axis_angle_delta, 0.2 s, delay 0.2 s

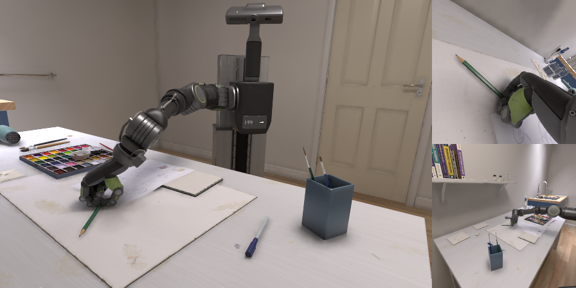R 561 -529 0, 1 -1 -100, -8 -100 1, 0, tips 19 37 96, 22 57 96, 7 50 65, -12 46 59, -26 44 54. Camera 1197 -370 317, -95 18 -25, 18 98 2

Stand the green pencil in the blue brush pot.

position: 0.0 -0.1 0.7; rotation: -0.08 0.99 -0.11 0.3; thumb: 0.0 0.3 0.0; index: 0.1 -0.2 -0.1; middle: 0.0 0.0 0.0; ring: 0.0 0.0 0.0; little: 0.0 0.0 0.0
